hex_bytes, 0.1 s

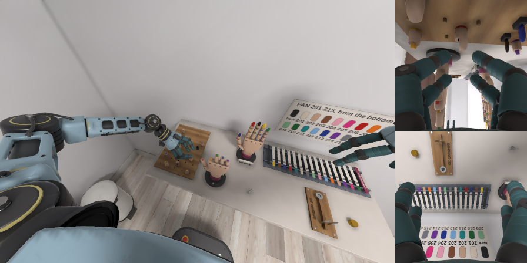R 430 303 160, 0 100 0, -94 0 33, 112, tips 19 -66 131, 19 66 131, -19 66 131, -19 -66 131. L -43 543 344, 68 71 -19, 26 0 97, 26, tips 18 21 131, 19 -21 131, -19 -21 131, -19 21 131. Base. Camera 619, 0 75 66, 100 0 0

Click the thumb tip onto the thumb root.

800800800800800800000800800800800800800800800800800800800800800800800800800C47800800800800800800800800800800800800800800800
